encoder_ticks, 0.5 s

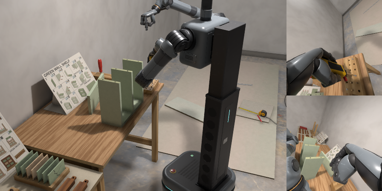R joints 58 57 -35 118 102 -61 2, 501 9 464, -11 33 -94, 36 89 28, 0, tips 24 44 81, 24 48 124, 6 44 75, -13 41 67. L joints 27 29 -61 122 5 -83 35, 460 -15 197, 15 19 -97, -81 59 0, 35, tips 17 -21 123, 26 -72 124, 6 -72 124, -14 -67 121. Torso joints 740. Base. Camera -917 1517 1092, 61 -63 -48, -72 -69 -1
2713,2696,1652,3394,3208,1356,2073,0,24,44,81,24,48,124,6,44,75,-13,41,67,2353,2379,1351,3439,2101,1104,2448,35,17,-21,123,26,-72,124,6,-72,124,-14,-67,121,740,0,0,2048

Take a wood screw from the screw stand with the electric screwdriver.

2714,2695,1652,3392,3209,1356,2072,0,23,44,81,23,48,124,6,43,76,-13,40,67,2349,2381,1348,3432,2098,1114,2448,20,25,-76,93,23,-37,110,6,-52,117,-14,-60,119,740,0,0,2048
